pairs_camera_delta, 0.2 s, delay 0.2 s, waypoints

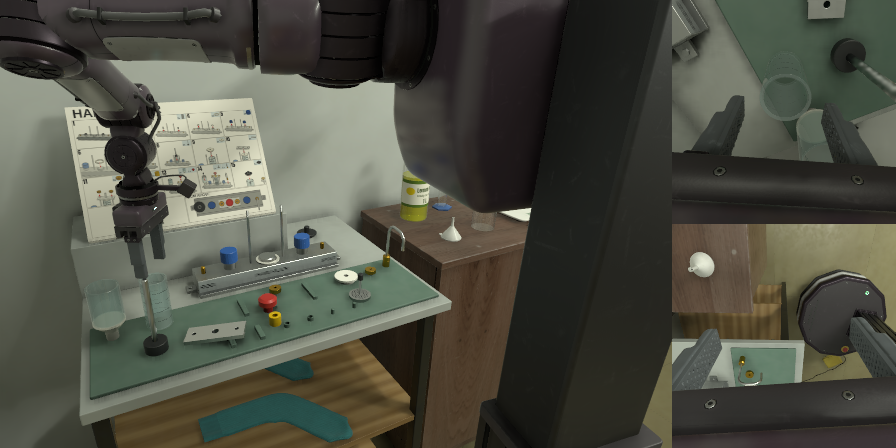R 425 -228 990, -1 93 38, 54 32 -77, 110. L -345 70 833, -1 92 38, -6 38 -92, 66. Camera 531, 1 -92 -39

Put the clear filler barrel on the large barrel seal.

R: position x=+1 y=+0 z=+1 rotation rx=-0.1 ry=+0.0 rz=+0.1 | L: position x=-1 y=+5 z=+1 rotation rx=-0.1 ry=-0.1 rz=+0.1
